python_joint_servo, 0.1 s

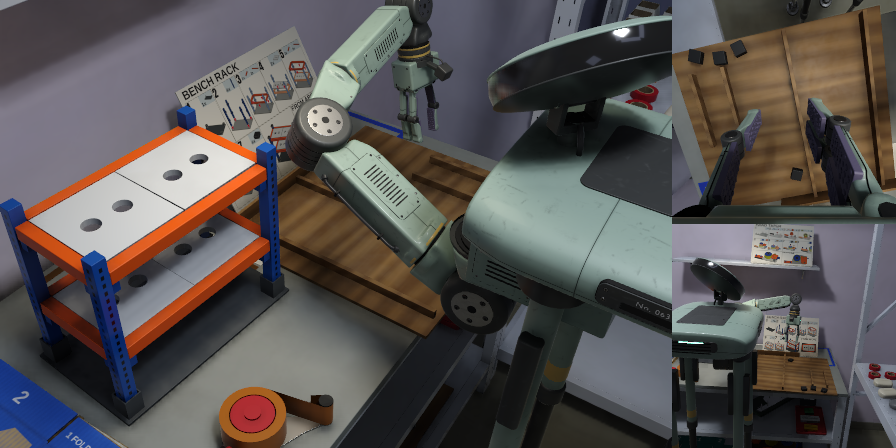R joints -5 115 77 89 49 105 100, 524 -341 254, -25 4 -97, 22 98 -1, 50. Torso joints 617. Base. Camera -35 839 1043, 42 -65 -63, -83 -56 2
arm.servo_j([-0.094, 2.015, 1.337, 1.548, 0.859, 1.832, 1.744])
arm.gripper.move(0.050)
torso.move(0.617)
base.move(0.000, 0.000, 0.000)

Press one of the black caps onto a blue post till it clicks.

arm.servo_j([0.012, 1.983, 1.386, 1.553, 0.854, 1.790, 1.642])
